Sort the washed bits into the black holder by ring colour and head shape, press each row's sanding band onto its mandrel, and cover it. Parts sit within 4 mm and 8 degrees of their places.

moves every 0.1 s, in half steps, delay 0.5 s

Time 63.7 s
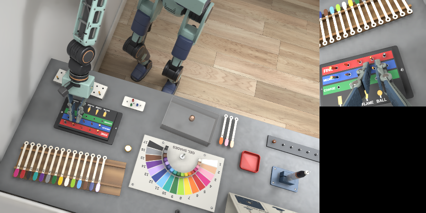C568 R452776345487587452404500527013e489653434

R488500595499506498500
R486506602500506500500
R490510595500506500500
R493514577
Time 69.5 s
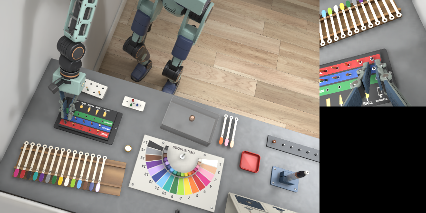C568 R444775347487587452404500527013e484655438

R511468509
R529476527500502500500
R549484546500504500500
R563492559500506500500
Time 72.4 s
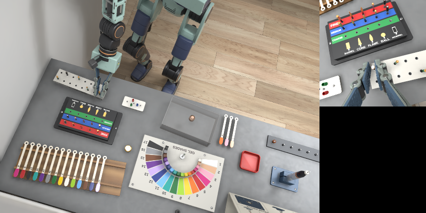C568 R472779373483587453406499534013e495639443

R500498500
R500482500
R500462500
R499448498
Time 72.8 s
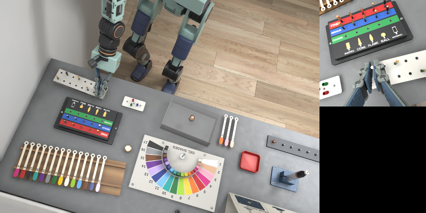C568 R472779373483587453406500534005e494639443

R500442494
R503450476
R506462455501498502500
R509478431501494502500
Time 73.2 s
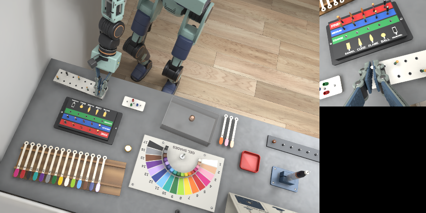C568 R472777373483587453406500534005e495638444

R512490413500492500500
R514502411498492501500
R512512419498492501500
R510520441
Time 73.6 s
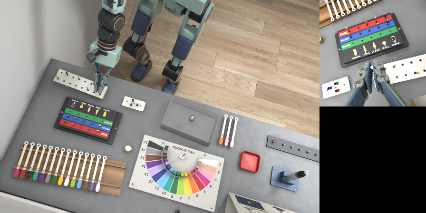C568 R472766371484587453406501534005e501631448

R505526461
R503526482
R501520496
R498510501
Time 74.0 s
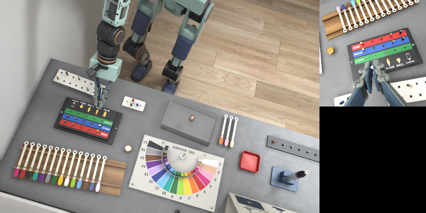C568 R475763354486587453404500529005e506635439

hold
hold
hold
R500510500
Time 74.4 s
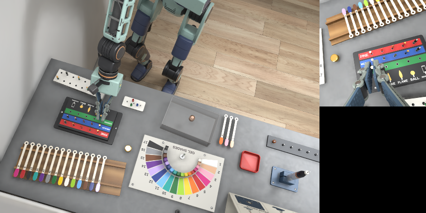C568 R477768344487587452404500527005e506641432

R502522501
R502522499
R500516500
R500514500
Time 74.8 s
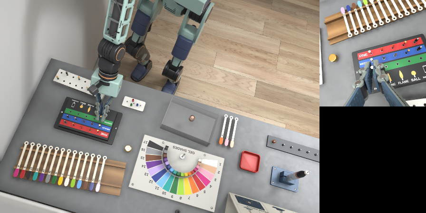C568 R476769344487587452404500527005e505642431

R500514500
R500516500
R500516500500500500510
R500510500500500500507
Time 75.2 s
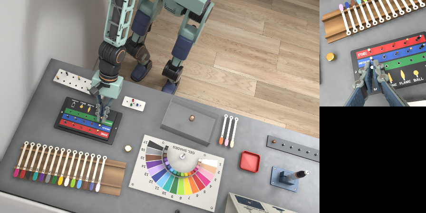C568 R477773344487587452404500527005e504644430

hold
hold
R501496502
R500480500
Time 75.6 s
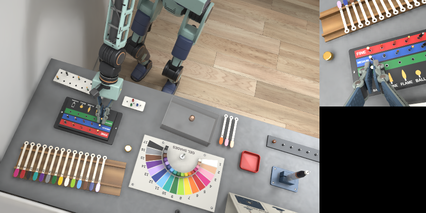C568 R476777344487587452404500527005e503646429

R500462500
R499456502
R492460509
R472470527500504500500
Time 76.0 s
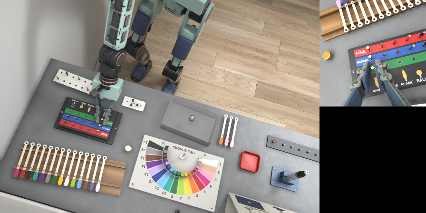C568 R476777344487587452404500527013e503647428

R451480546500510500500
R434488561500514500500
R425498572502516499500
R419502573500518500500
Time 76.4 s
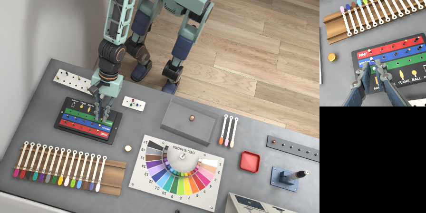C568 R476771344486586452404500527013e505642431

R421504573500518500500
R423504572500516500500
R422506575500516500500
R422506575500516500500
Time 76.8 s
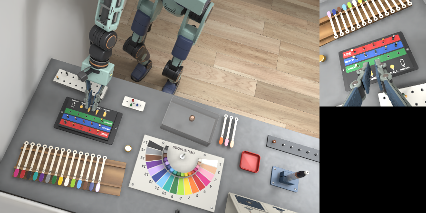C568 R465766355483586453406500535013e502638438

R426508569500516500500
R440512557502514499500
R454514542502510499500
R472516525
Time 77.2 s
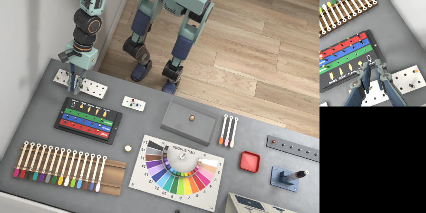C568 R447766372477586455411500547013e493637448

R487516512
R497510503
R500502500
hold
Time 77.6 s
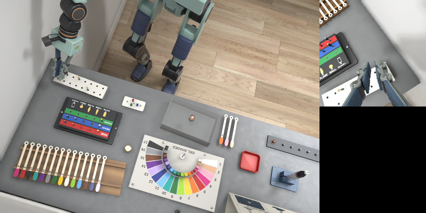C568 R433768385473587458417500555013e486638456

hold
R499512498
R499522498
R499528498
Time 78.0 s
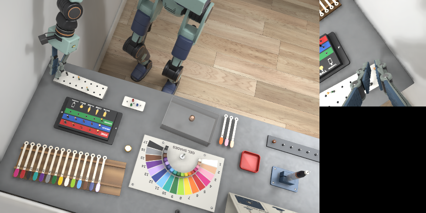C568 R429771388472587459418500557013e483640458

R500528500
R500522500
R500516500
hold
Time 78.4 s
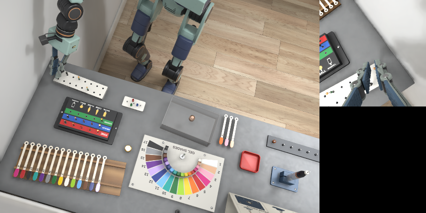C568 R429773388472587459418500557013e482641458

hold
R501500502500500500487
hold
hold
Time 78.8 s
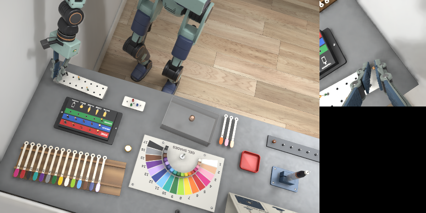C568 R429778388472587459418500557013e480645456

hold
hold
hold
R499496498
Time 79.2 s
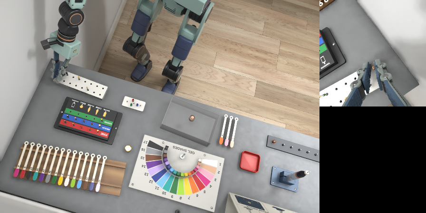C568 R429779388472587459418500557010e479646456

R499480498
R500460500
R503446497
R508446491
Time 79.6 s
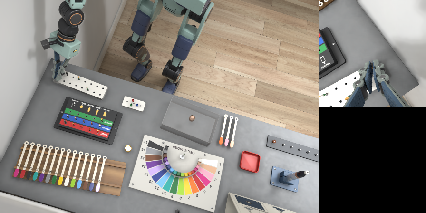C568 R429779388472587459418500557004e479646456

R524454474500496500500
R540466457500492500500
R557480440500486500500
R567490429500482500500
